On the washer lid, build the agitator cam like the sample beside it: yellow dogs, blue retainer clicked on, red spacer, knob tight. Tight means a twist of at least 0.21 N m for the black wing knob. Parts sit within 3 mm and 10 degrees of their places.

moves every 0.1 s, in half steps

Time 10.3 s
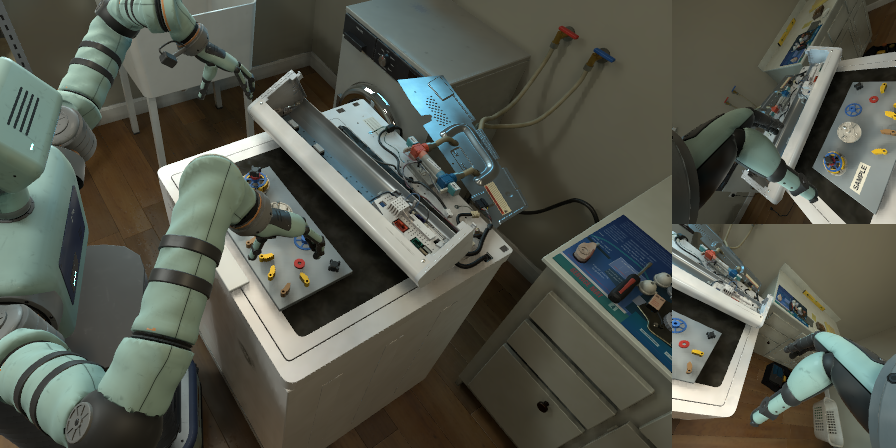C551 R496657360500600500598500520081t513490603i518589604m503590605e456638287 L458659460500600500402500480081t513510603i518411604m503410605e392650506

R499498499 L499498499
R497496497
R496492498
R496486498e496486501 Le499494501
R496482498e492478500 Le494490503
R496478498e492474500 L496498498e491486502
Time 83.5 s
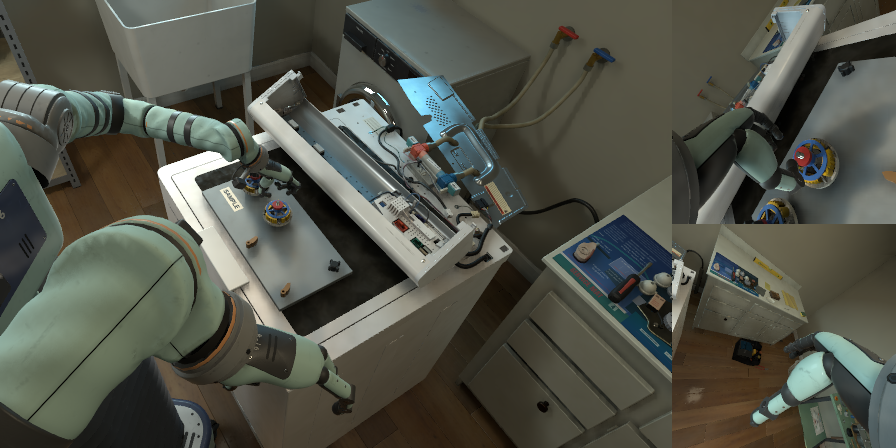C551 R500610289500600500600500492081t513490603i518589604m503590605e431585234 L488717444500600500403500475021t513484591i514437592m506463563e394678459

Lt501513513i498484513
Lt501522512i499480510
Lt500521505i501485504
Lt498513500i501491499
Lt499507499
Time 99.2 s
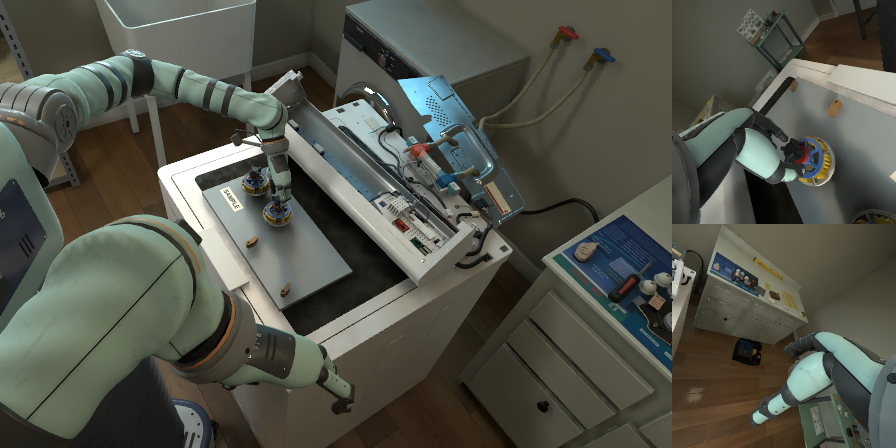C551 R500610289500600500600500492081t513490603i518589604m503590605e431585233 L487719444498600501442498581024t513486604i513436605m505463562e407657469

L497496500500398497500e455458519
L496496496499404499500e468478510
L496498490499406499500e466534493
L499496493500404497500e470572479
L500494500503398497500
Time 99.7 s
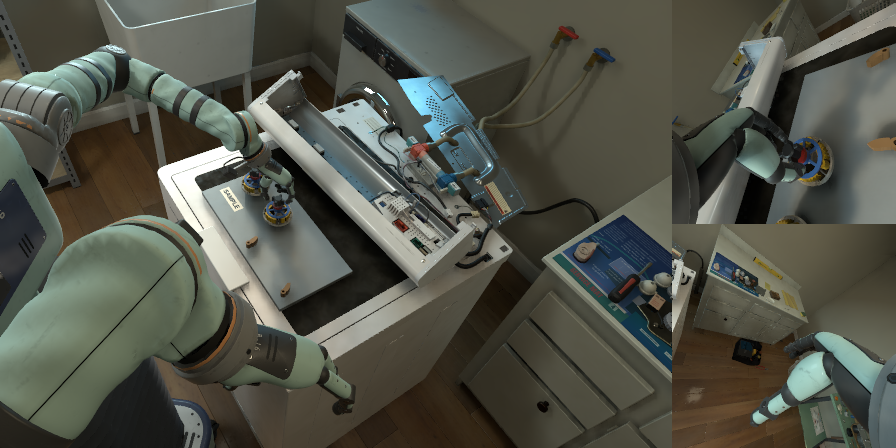C551 R500610289500600500600500492081t513490603i518589604m503590605e431585234 L487719443498600499400498502024t513486604i513436605m505463562e397660469

L499494499503396497500
L499494499503396497500
L499496499503396500500
L499496496503396500500
L499494496503396500500e563600391
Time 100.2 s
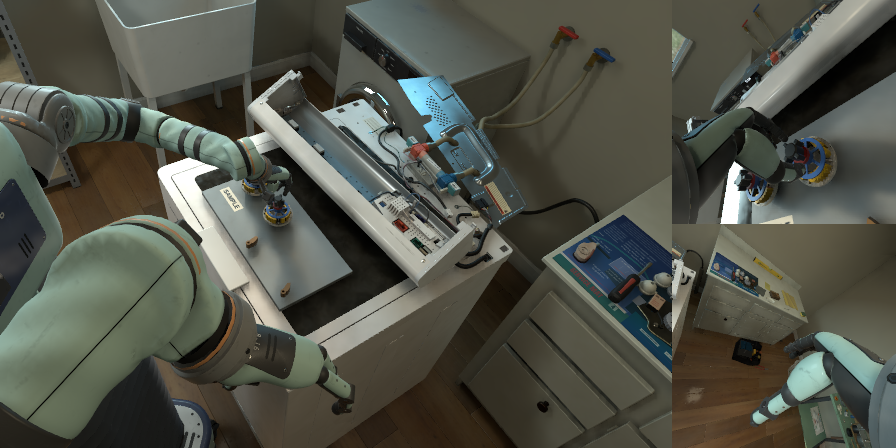C551 R500610289500600500600500492081t513490603i518589604m503590605e431585234 L487719444500600498444498417024t513486604i513436605m505463562e405683454

L500494497504398502500
L502494496504406502500e574592320
L499496496504416502500t500498500i500502500e574564311
L493500493504442504500t500495500i500505500
L495500491504470504500e532504431
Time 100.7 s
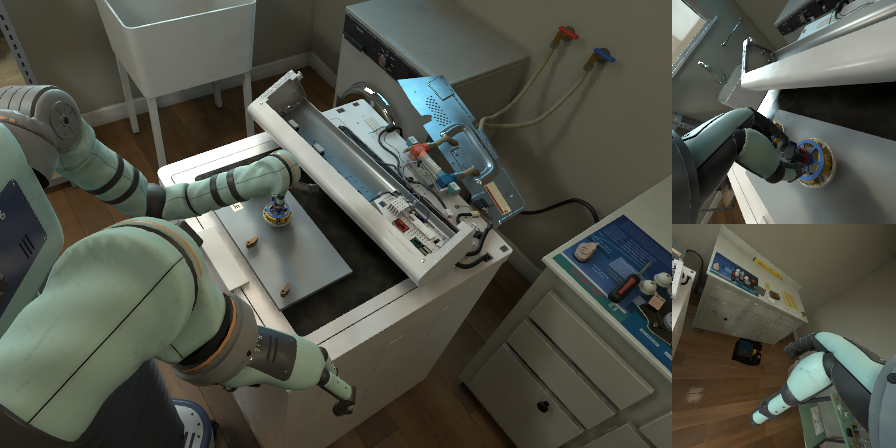C551 R500610288500600500600500492081t513490603i518589604m503590605e431585234 L488718444501600498520498402021t513484604i513438605m505463562e423702414

Lt500496500i500505500e514500465
L497498500503498500500t500497500i500504500
Lt499497500i500505500
Lt499497500i500505500
L499498499500508500500t500497500i500505500e496502504
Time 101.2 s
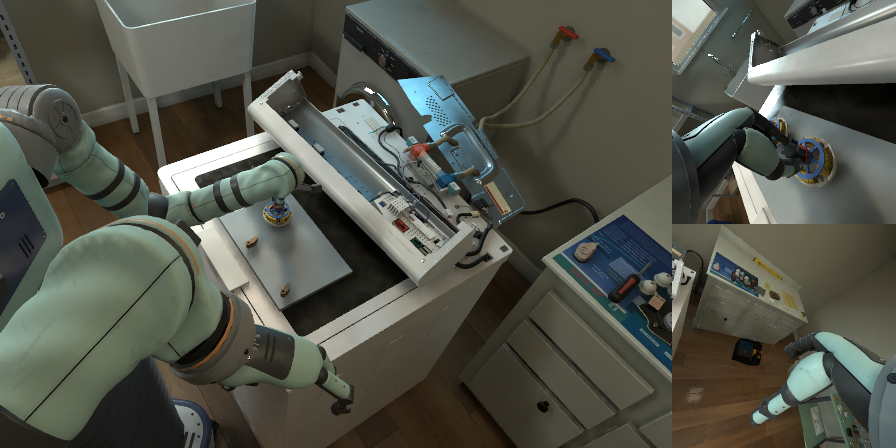C551 R499610289500600500600500492081t513490603i518589604m503590605e431585233 L487719443500600499525499403013t513479604i513445605m505463562e424702410

L499498499500520500500t500496500i500505500e484504518
L499498501500546500500t500496500i500500499e461504549
L499498501499572499500t500499500i501504499
L499500501499590499500t500495499i501508498m500500499
L496500501499600499500t500491497i502513496m500500497
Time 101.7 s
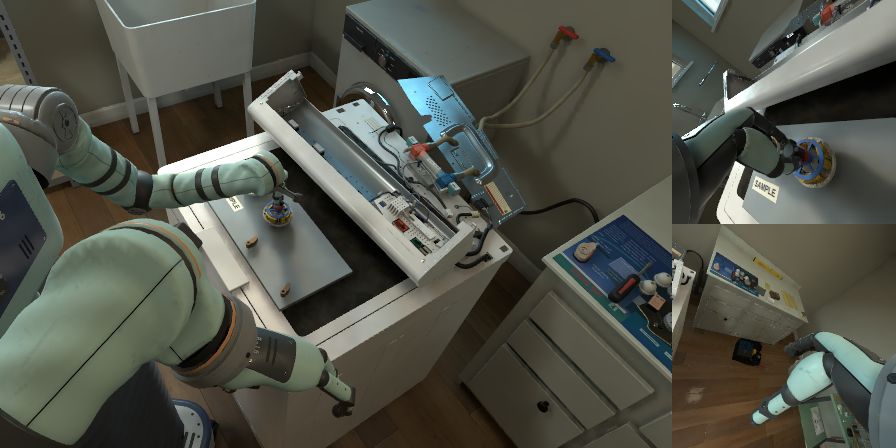C551 R500610288500600500600500492081t513490603i518589604m503590605e431585233 L488719443500600500474500403009t513477604i513447605m505463562e411700428

L497500500497604500500t500489497
L499498499497604500500t500489497i502512497m500500497
L497498497497604500500i502512497m500500497
L497498497497604500500
L496498498497604500500m500500497
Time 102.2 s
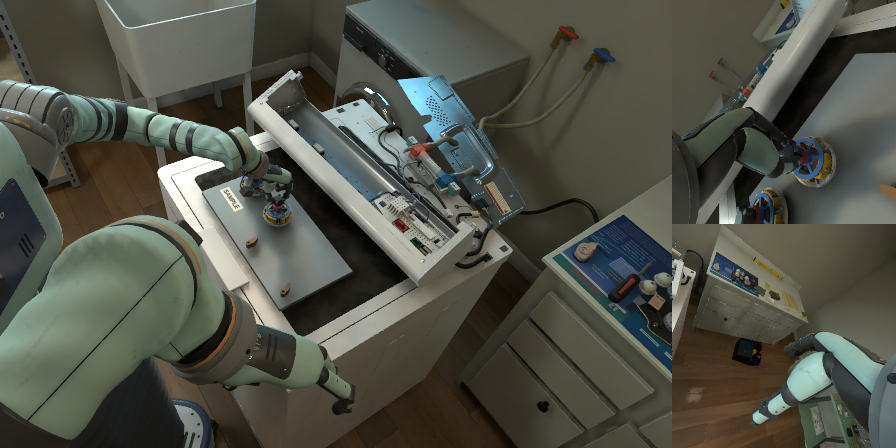C551 R500610289500600500600500492081t513490603i518589604m503590605e431585234 L488719443499600501405499468008t513475604i513448606m506463557e395679458

L496498498497604500500
L496498501497604500500
L496498501497602500500m500500498e526458520
L499498501497602500500
L499498499497602500500
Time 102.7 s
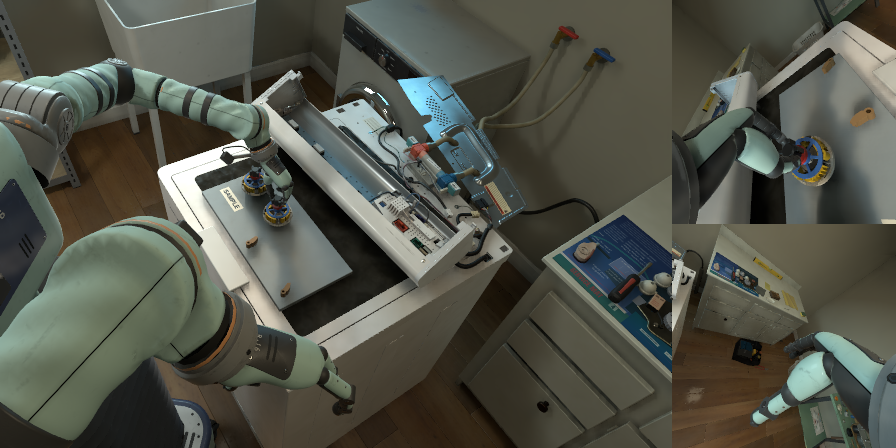C551 R500610289500600500600500492081t513490603i518589604m503590605e431585234 L487719443498600501421498561007t513475604i513447606m506463554e400664467

L499496499497604500500m500499499
L497496500497604500500
L499498499499604499500
L499498499500604500500
L499496499501604501500
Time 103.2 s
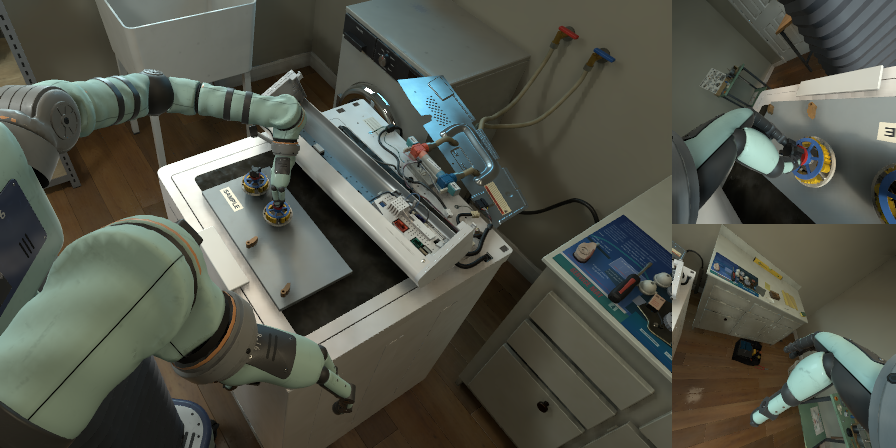C551 R500610289500600500600500492081t513490603i518589604m503590605e431585234 L487719443501600500506500600008t513475604i513447606m506462553e420665462

L499496499501604501500
L499498499501604501500
L497496500503602500500
L499496499503596500500e551480476
L499496499501584501500e540470485
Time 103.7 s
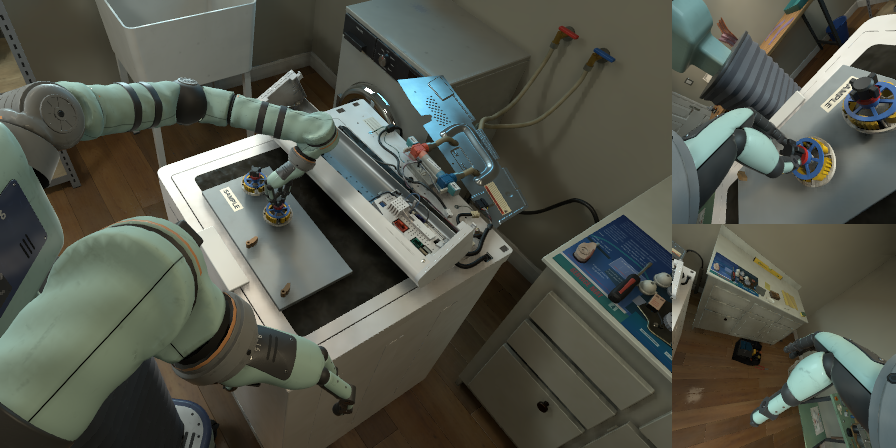C551 R500610289500600500600500492081t513490603i518589604m503590605e431585234 L488719443501600500585499552008t513475604i513447606m506462553e438661454

L497496500501556501500
L497496500500530500500t500492498i502511496e514488495
L499498499500514500500t500496499i501507498
Lt500497499i501506498
Lm500501501
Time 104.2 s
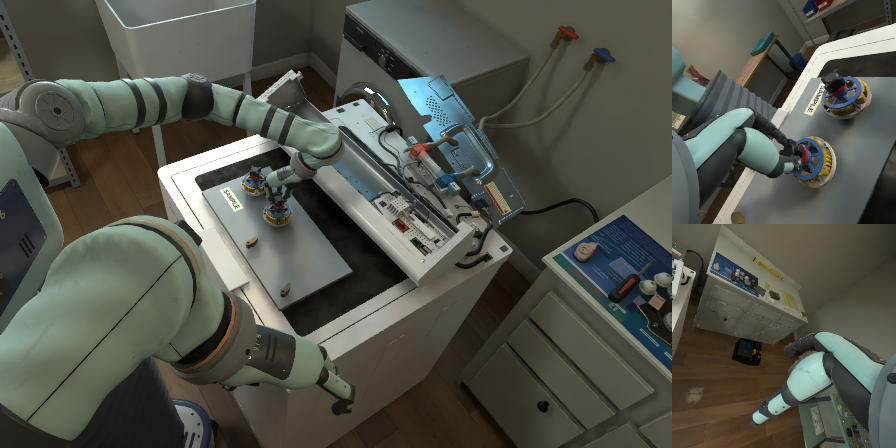C551 R500610289500600500600500492081t513490603i518589604m503590605e431585233 L487719443500600500597500525009t514476604i513447605m506462553e442658453

Lt500495499i501507498
Lt500496499i501506498m500501502
hold
Le497516494
L497496500t500498499i501504499
L497496500t500499500i500501500
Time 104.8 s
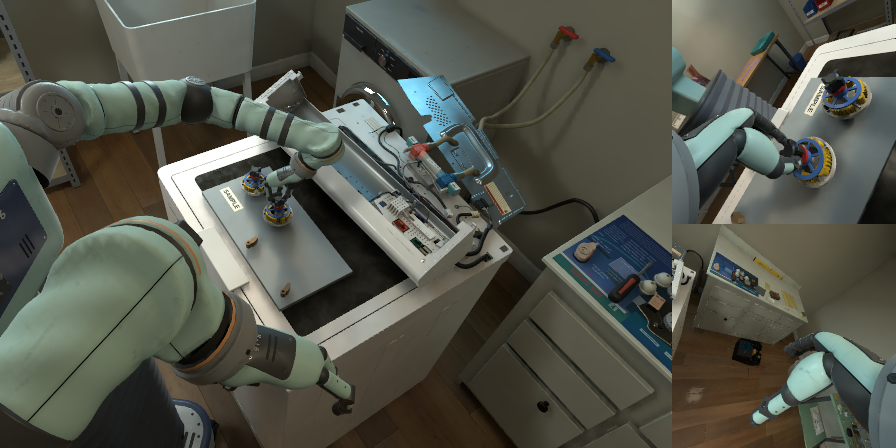C551 R500610289500600500600500492081t513490603i518589604m503590605e431585234 L487719443500600500597500525010t514477604i513446606m506463555e441660452

Lt500501500i500499500m500500499
Lt500501500i500499500
Lt500502500i500498500
Lt500503500i500498500
Lt500507500i500491500m500500502
Lt499507500i500490499m500501504
Li500493500m500500505
Lm499500505
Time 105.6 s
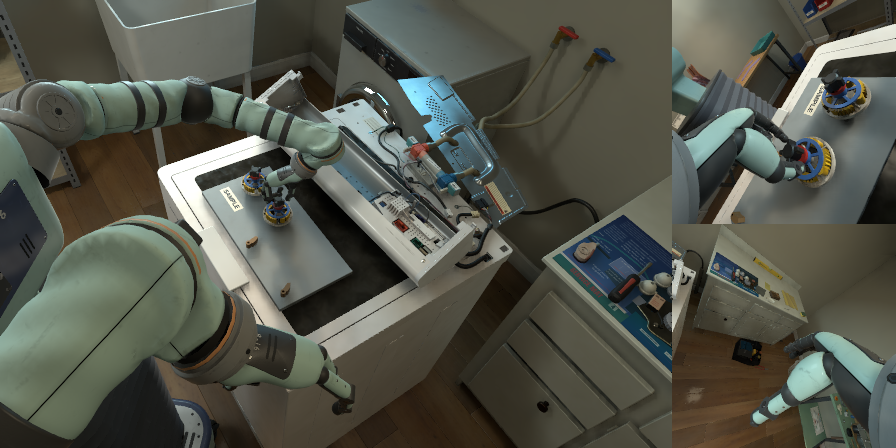C551 R500610289500600500600500492081t513490603i518589604m503590605e431585233 L487719443500600500597500525022t513484604i513436605m506464558e441659452

Lm499500504
Li500501500
L499494499
hold
hold
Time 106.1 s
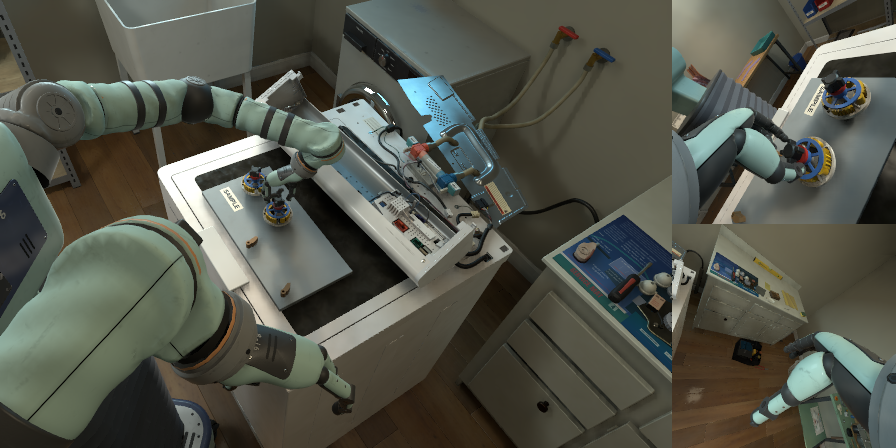C551 R500610289500600500600500492081t513490603i518589604m503590605e431585233 L488719443500600500597500525023t513485604i513436605m505464562e441659452

L496494498
L496494498500498500500
L497496500500490500500
L499496499501474499500e494508500
L499496499501448499500
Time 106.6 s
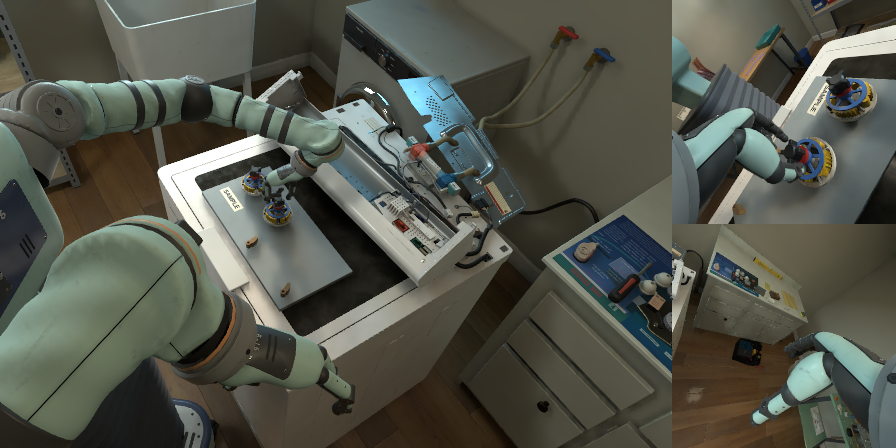C551 R500610289500600500600500492081t513490603i518589604m503590605e431585233 L488719443501600500594499534023t513485604i513436605m505464562e440660453

L496498498500424500500
L496498498500408500500
L497496500499400499500
L497496500499398499500
L497498500499398499500
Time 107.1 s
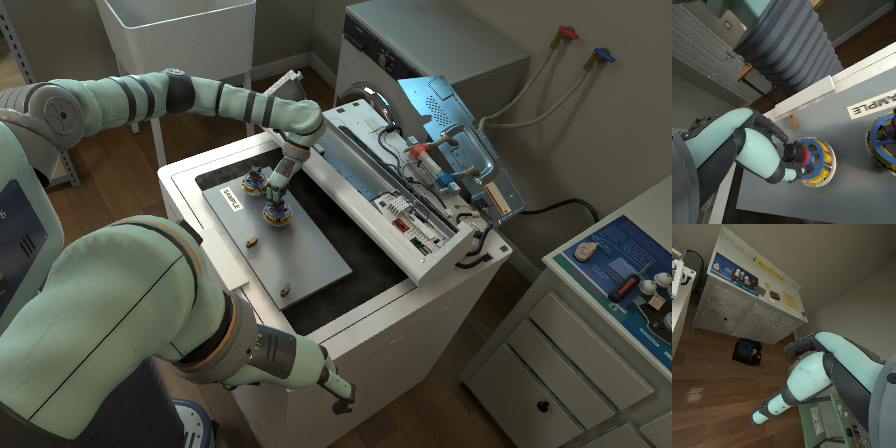C551 R500610289500600500600500492081t513490603i518589604m503590605e431585233 L488719443500600501535499594023t513485604i513436605m505464562e428661460

L497496500499398499500
L497496500499396499500
L497496497499396499500
L497496497500398497500
L496498498501396499500e437468522
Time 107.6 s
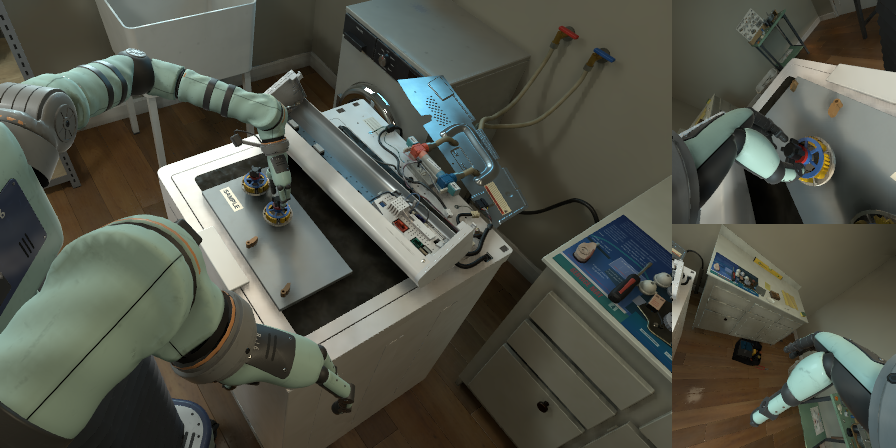C551 R500610289500600500600500492081t513490603i518589604m503590605e431585233 L488719444499600501442498581023t513485604i513436605m505464562e407656469

L496498498501398499500
L497496494499404499500e468476510
L498496491497408497500e466534493
L497498494500402497500e470574479
L499496499502396496500
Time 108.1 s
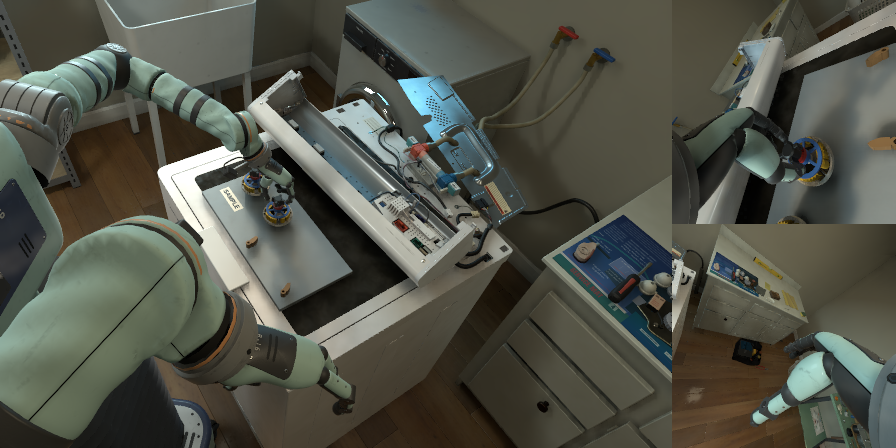C551 R500610289500600500600500492081t513490603i518589604m503590605e431585234 L487719443497600499400497502023t513485604i513436605m505464562e397659469

L500492500503396497500
L499494499503396500500
L499496499503396500500
L500496497504396499500e555596418
L499496496504396502500
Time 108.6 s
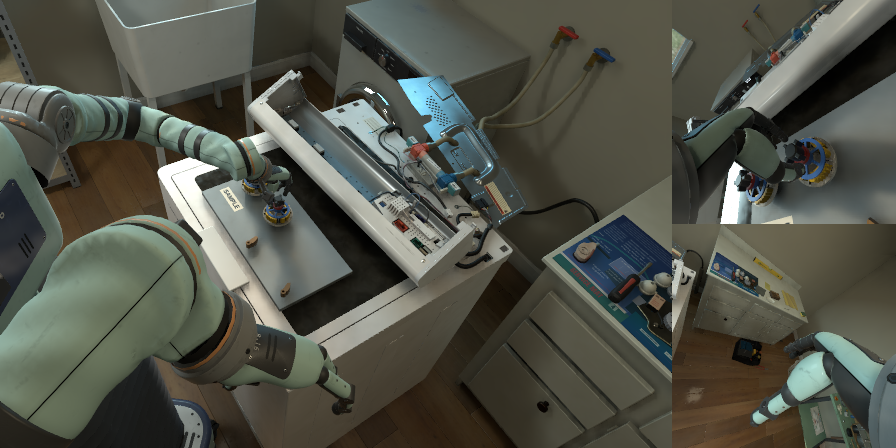C551 R500610289500600500600500492081t513490603i518589604m503590605e431585234 L487719444500600498444498417023t513485604i513436605m505464562e405682454

L499496496504398502500e568602360
L500494497503406500500e570594324
L499496496504418502500t500498501i500503500e573564315
L493500493504444504500t500496501i500505500
L495500491504470504500t500495500i500505500e532506428
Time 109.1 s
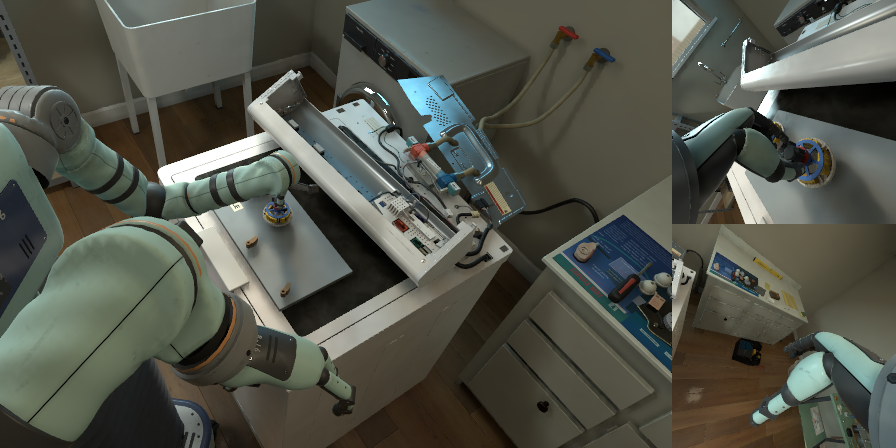C551 R500610288500600500600500492081t513490603i518589604m503590605e431585234 L488718444501600498520498402020t513484605i513438605m505464562e422702415

L497500497504486502500t500495500i500505500e516500464
Lt500495500i500505500
Lt500496500i500505500
L497498500500502500500t500495500i500506500e502502493
L497498500500508500500t499495500i500506500e496504496
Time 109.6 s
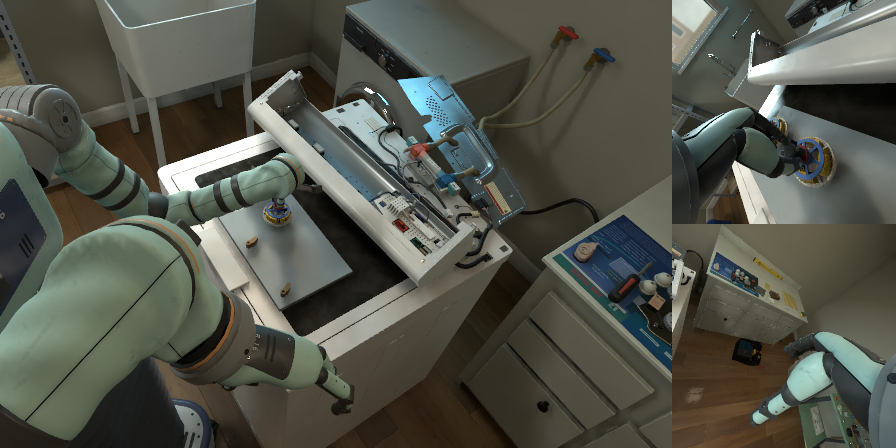C551 R499610289500600500600500492081t513490603i518589604m503590605e431585233 L487719443501600499525499403011t513478605i513445606m505464562e424702410

L499498499500520500500t500499499i500502499e485504513
L500498500500546500500t500495498i501506498
L499498501500572500500t500491497i502511496m500500498
L497498503500590500500t500490497i502512496
L496500501499600499500t500489497i502512496m501500497e419442655
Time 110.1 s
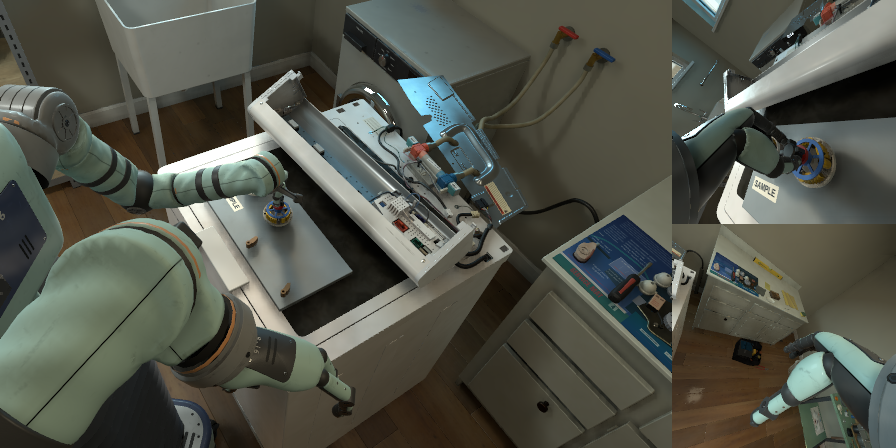C551 R500610288500600500600500492081t513490603i518589604m503590605e431585233 L488719444500600500474500403007t514475604i513447605m505464560e411700429

L496500498497604500500m500500497
L497498497496606501500
L499498499497604500500m500500497
L499498499497604500500
L496498498497604500500
